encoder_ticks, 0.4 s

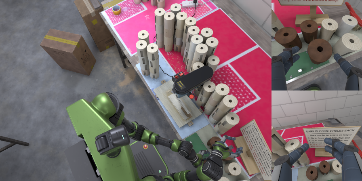R joints 12 10 141 42 -87 87, 587 -249 1148, 89 -15 -42, -17 -99 0, 40, tips 0 -29 145, 12 28 146, -12 28 146. L joints -51 10 97 26 -57 93, 466 -258 869, 62 -32 -71, -46 -89 0, 90, tips 0 54 145, 12 -53 147, -12 -53 146. Torso joints 582. Base. Camera 153 -191 2319, 10 41 -91, 86 -49 -13
2185,2159,3656,2527,1054,3033,40,0,-29,145,12,28,146,-12,28,146,1467,2164,3155,2348,1405,3102,90,0,54,145,12,-53,147,-12,-53,146,582,0,0,2048

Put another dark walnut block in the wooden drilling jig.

2185,2159,3656,2527,1053,3033,40,0,-29,145,12,27,146,-12,28,146,1588,2128,3254,2418,1300,3036,91,0,55,145,12,-54,147,-12,-54,146,582,0,0,2048
